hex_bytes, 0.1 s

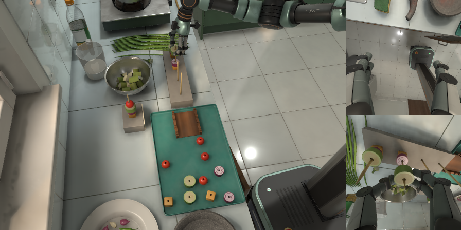R -15 855 931, -26 95 -17, 44 -4 -90, 33, tips 0 -25 145, 12 26 146, -12 23 146. L 362 736 28, 0 100 0, -25 0 97, 126, tips 0 75 145, 12 -74 147, -12 -74 147. Base. Camera 1014, -2 82 57, 100 3 0

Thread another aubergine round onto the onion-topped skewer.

83F7F68AA800800800DC88008008008008008008007FF80C800800800800800800000800800800800800800800800800800800800
